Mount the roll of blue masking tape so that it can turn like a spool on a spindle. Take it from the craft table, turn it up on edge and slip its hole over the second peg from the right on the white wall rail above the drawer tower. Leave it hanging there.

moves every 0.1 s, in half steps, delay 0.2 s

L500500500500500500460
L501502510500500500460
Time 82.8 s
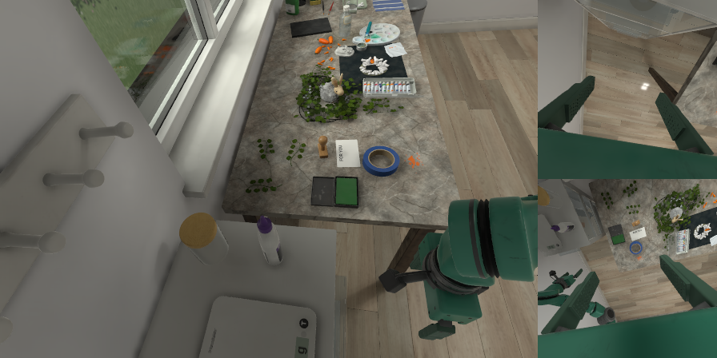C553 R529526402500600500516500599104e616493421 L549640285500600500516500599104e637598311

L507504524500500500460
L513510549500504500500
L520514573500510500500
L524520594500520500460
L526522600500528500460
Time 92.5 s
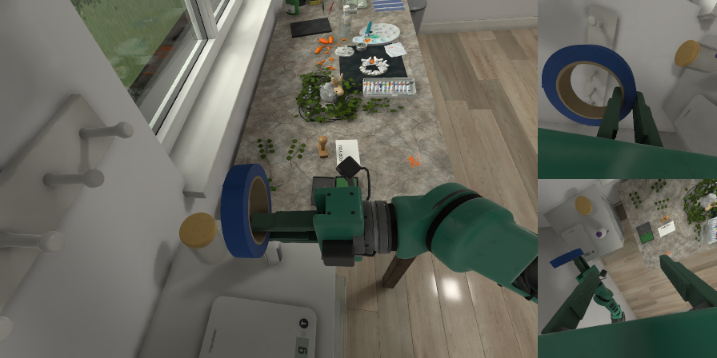C553 R502526348500600500531500595104e593493357 L479585295401511512511599499019e626606252

B506536490
B505528493
B503518495
B501508498
hold
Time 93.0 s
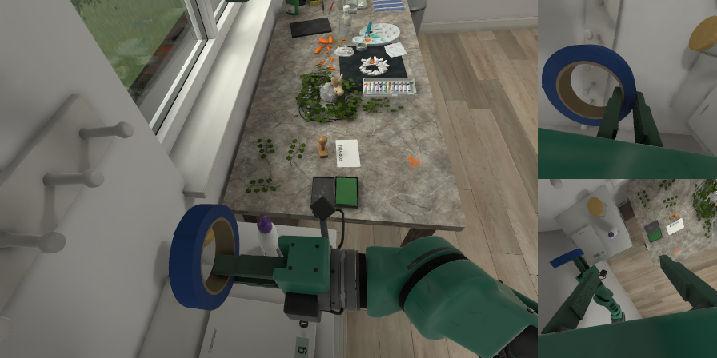C553 R494526336500600500535500594104e585493339 L469585283402511516511599498019e613606233

hold
hold
hold
hold
L491492514
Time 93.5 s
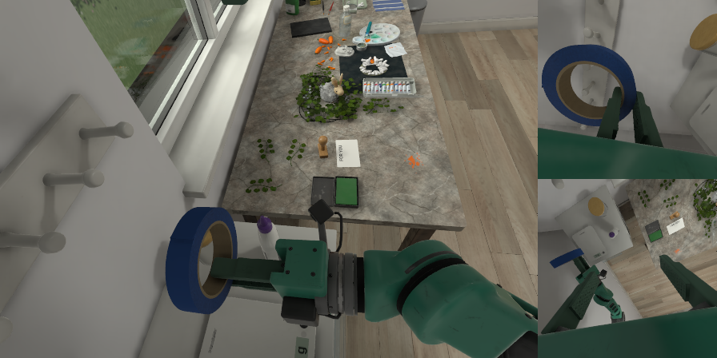C553 R494526335500600500535500594104e584493338 L469586283402511516511599498019e612606232

L478484529
L459472548
L446466561
L434462566
L428466562500502500500
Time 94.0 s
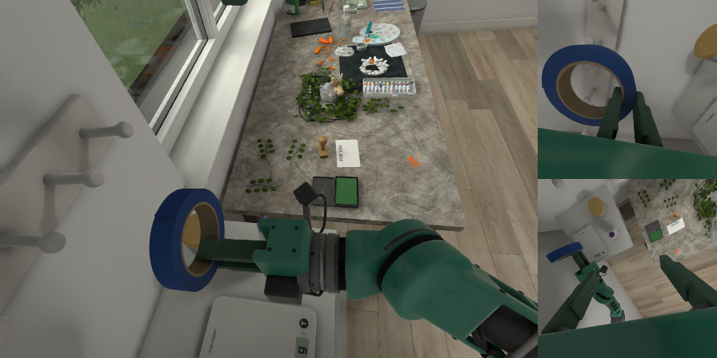C553 R494526335500600500535500594104e584493338 L463582289402511516511599498019e606605235

L425480546
L426492532
L431502518
L437504512
L443506509
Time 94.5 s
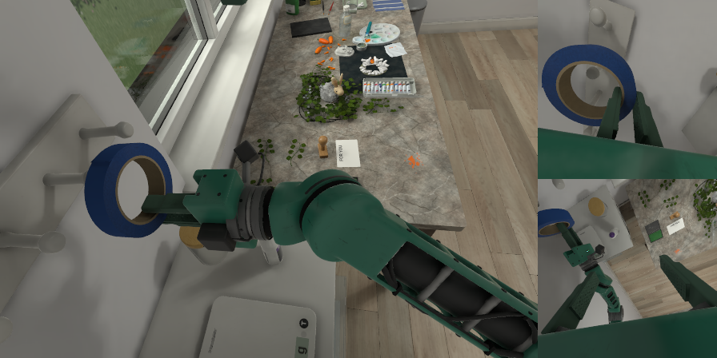C553 R494526335500600500535500594104e584493337 L445576302402511517511599498019e587599246

L447508507
L454508505
L462510506
L472516504
L480520503
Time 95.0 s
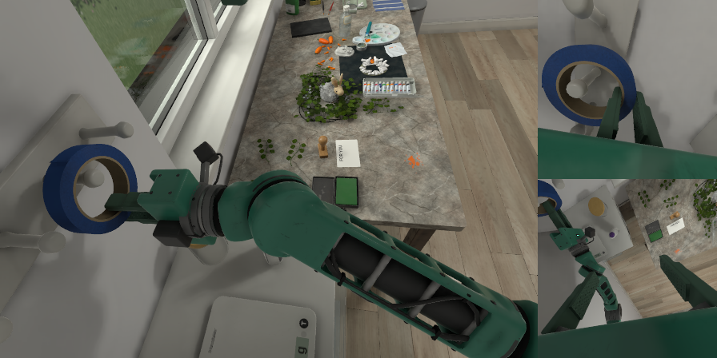C553 R494526335500600500535500594104e584493337 L432578304402511517511599498019e576592250

L490520501
L496520502
hold
hold
hold
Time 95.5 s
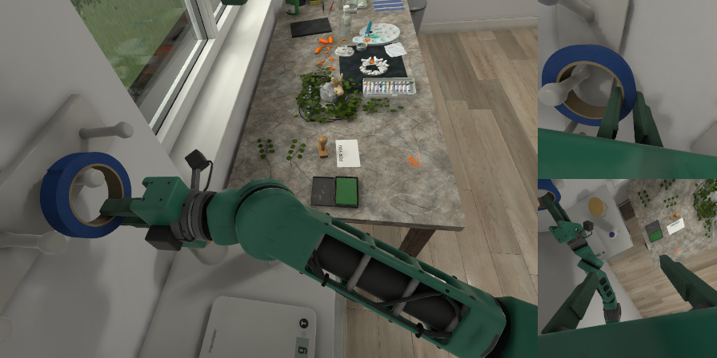C553 R494526335500600500535500594104e584493337 L428582305402511517510599498019e573591251

L500500500500500500500
hold
hold
hold
L502500500500500500517
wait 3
L500500500
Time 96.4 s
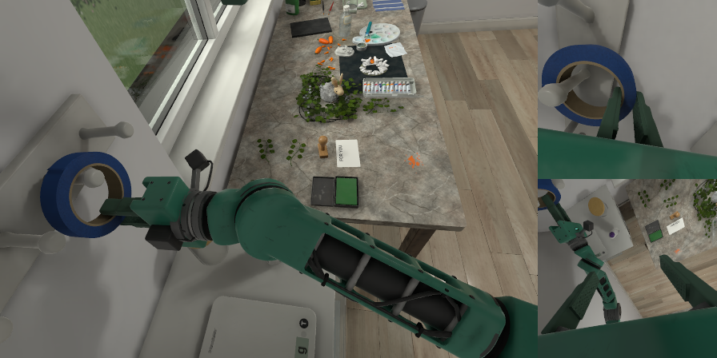C553 R494526335500600500535500594104e584493338 L428582305402510517510599498019e573591252

hold
L500500500500500500540
L510502499500500498540
L526506496500500498540
L551504491500500500540
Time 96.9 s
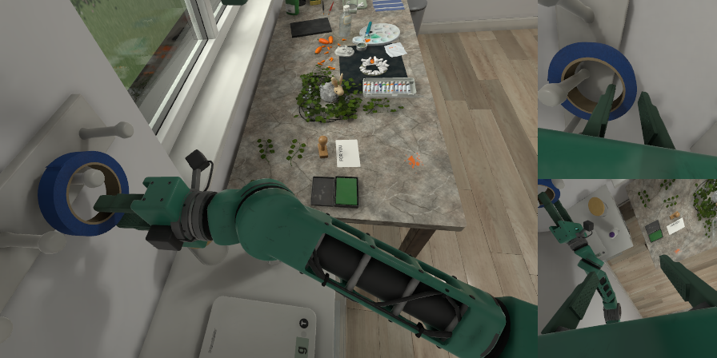C553 R494526335500600500535500594104e584493338 L428582305402510517510599498040e573591251

L571502488500500500540
L585498485500500500538
L593498483
L587502485
L577504487
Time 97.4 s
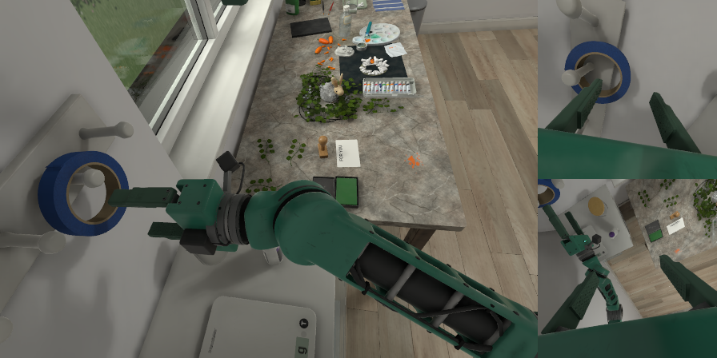C553 R494526335500600500535500594104e584493338 L439582303402511517511599498080e584597247

L557504489
L538502494
L518502497
L506500498
hold
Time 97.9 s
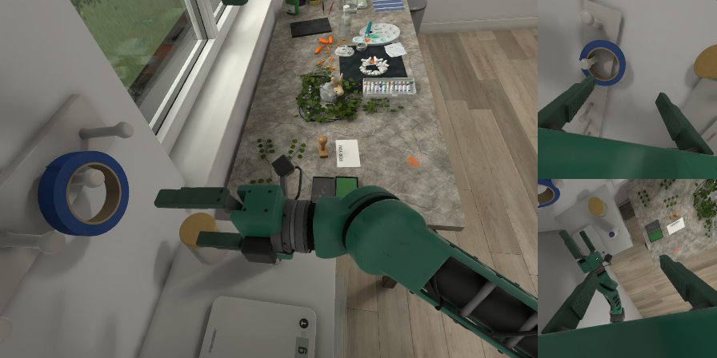C553 R494526335500600500535500594104e584493338 L459583300402511517511599498104e598603241

hold
hold
hold
hold
hold
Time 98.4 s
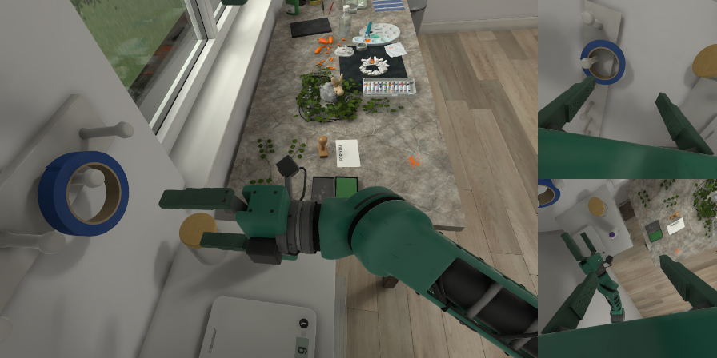C553 R494526335500600500535500594104e584493338 L460583299402511517511599498104e599603240

hold
hold
hold
hold
hold
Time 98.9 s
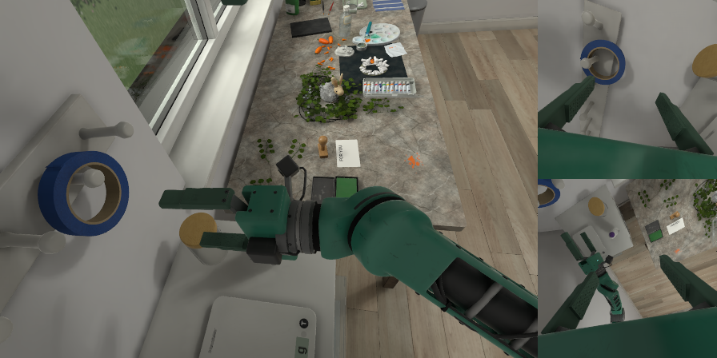C553 R494526335500600500535500594104e584493338 L460583299402511517511599498104e599603240

done
